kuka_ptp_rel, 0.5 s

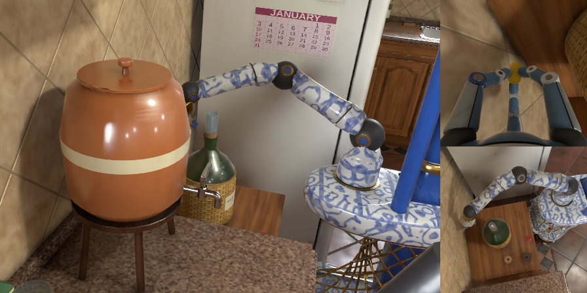R joints 19 61 48 62 -52 56 -85, 741 45 176, 34 2 -94, -38 92 -12, 18, tips 0 -15 146, 15 8 146, -16 10 146. Torso joints 454. Base. Camera 343 1416 959, 13 -88 -47, -98 -18 8

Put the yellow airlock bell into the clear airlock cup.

PTP_REL {A1 3.29, A2 -11.58, A3 4.37, A4 3.51, A5 5.29, A6 4.13, A7 2.34}
GRIP(3.2)
